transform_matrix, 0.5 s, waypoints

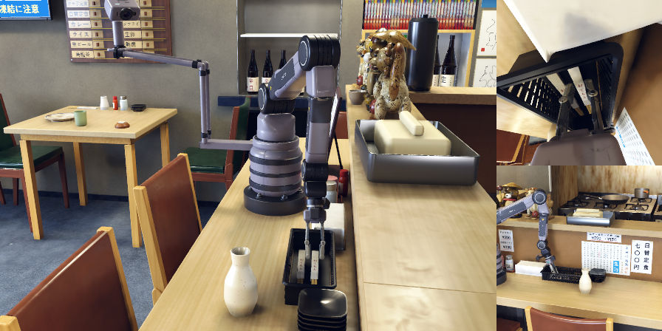R 370 144 769, 36 5 -93, -2 100 5, 19. Camera 1449 176 1319, -94 -17 -29, -18 98 -1
matrix: -0.932 -0.024 0.362 0.370 -0.006 0.999 0.051 0.144 -0.362 0.045 -0.931 0.769; gripper: 0.019

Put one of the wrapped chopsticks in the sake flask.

matrix: -0.932 -0.025 0.362 0.370 -0.006 0.999 0.051 0.144 -0.363 0.045 -0.931 0.765
